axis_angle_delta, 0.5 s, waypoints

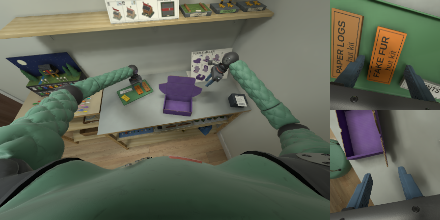R 726 -344 278, 6 34 -94, 99 -16 1, 47. L 905 243 51, 0 0 -100, -52 85 0, 72. Base. Camera 134 -5 888, 51 -2 -86, -3 -100 0

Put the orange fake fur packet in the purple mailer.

right position: 0.0 0.0 0.0; rotation: -0.52 -0.85 0.07 0.1
left position: 0.0 -0.1 -2.9; rotation: 0.02 -0.22 -0.98 1.1
